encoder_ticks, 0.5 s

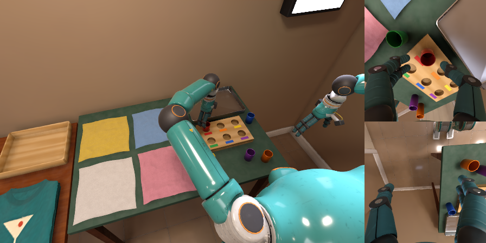R joints 3 138 20 127 129 -64 -47, 338 -279 1026, 0 0 -100, 0 100 0, 126, tips 0 -75 146, 12 74 147, -12 74 147. L joints 117 48 -97 77 -70 78 6, 565 124 959, 0 1 -100, 72 -70 -1, 61, tips 0 40 146, 12 -39 147, -12 -39 147. Torso joints 448. Base. Camera -32 399 1685, 64 -16 -75, -26 -97 -1
2084,3617,2271,3497,3519,1319,1516,126,0,-75,146,12,74,147,-12,74,147,3377,2591,943,2928,1250,2939,2114,61,0,40,146,12,-39,147,-12,-39,147,448,0,0,2048

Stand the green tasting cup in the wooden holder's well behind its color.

2084,3616,2271,3496,3519,1319,1516,126,0,-75,146,12,74,147,-12,74,147,3365,2734,943,3045,1234,2933,2082,62,0,40,146,12,-39,147,-12,-39,147,448,0,0,2048
